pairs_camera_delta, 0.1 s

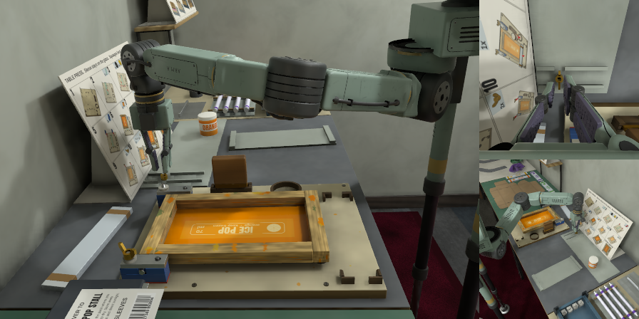R -186 8 967, 7 90 42, 99 -4 -10, 16. Base. Camera 454, -7 -90 -42

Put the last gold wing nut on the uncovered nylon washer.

position x=+1 y=+11 z=+4 rotation rx=+0.0 ry=+0.5 rz=+0.2 | base forward=+0 left=+0 turn_left=+0.0
